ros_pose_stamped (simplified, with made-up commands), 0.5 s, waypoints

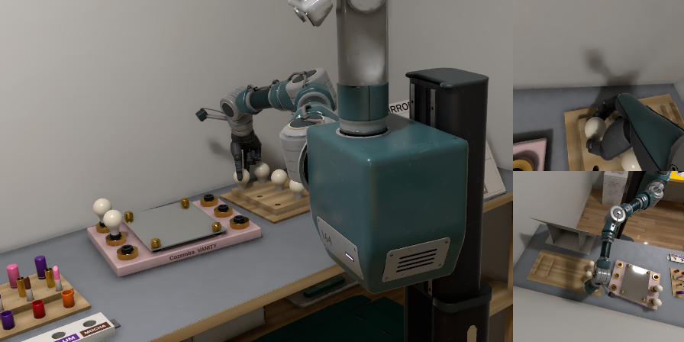R -19 -836 67, 11 22 -97, -45 -86 -25, 38, tips 15 19 125, 24 71 126, 6 72 125, -10 40 63, -21 39 57. Base. Camera 510 845 677, -31 -90 -32, -94 34 -7
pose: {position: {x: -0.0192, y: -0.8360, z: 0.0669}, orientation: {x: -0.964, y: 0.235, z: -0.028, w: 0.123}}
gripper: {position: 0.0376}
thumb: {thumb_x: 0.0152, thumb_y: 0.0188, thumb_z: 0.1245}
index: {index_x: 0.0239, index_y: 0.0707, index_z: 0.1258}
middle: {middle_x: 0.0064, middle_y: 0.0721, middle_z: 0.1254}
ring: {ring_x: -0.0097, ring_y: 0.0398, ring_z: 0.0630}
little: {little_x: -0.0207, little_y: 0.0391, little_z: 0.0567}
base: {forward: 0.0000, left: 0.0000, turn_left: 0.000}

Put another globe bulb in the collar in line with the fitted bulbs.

pose: {position: {x: -0.0001, y: -0.8212, z: 0.1145}, orientation: {x: -0.981, y: 0.146, z: -0.017, w: 0.125}}
gripper: {position: 0.0225}
thumb: {thumb_x: 0.0162, thumb_y: 0.0317, thumb_z: 0.1215}
index: {index_x: 0.0228, index_y: 0.0637, index_z: 0.1238}
middle: {middle_x: 0.0064, middle_y: 0.0651, middle_z: 0.1234}
ring: {ring_x: -0.0097, ring_y: 0.0399, ring_z: 0.0582}
little: {little_x: -0.0207, little_y: 0.0397, little_z: 0.0533}
